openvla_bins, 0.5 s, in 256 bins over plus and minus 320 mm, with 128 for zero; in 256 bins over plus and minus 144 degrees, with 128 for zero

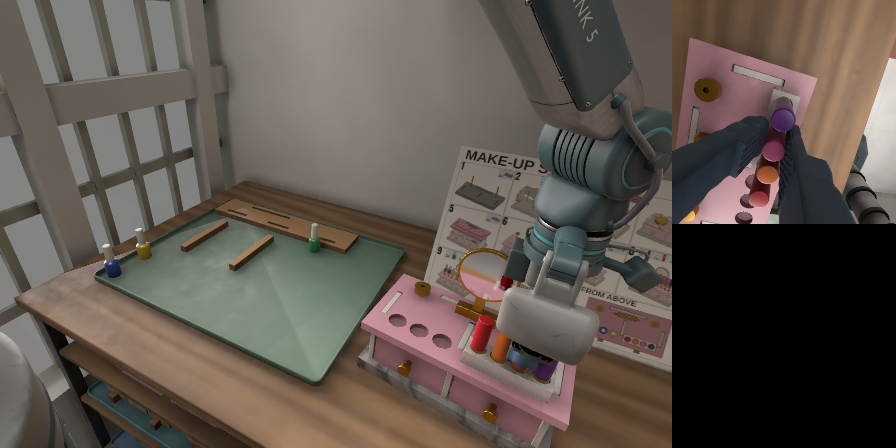R 222 151 437, -3 88 47, -56 38 -74, 17. Base. Camera 483, 4 -87 -49

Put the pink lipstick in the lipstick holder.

128 128 128 128 128 128 90 128 128 128
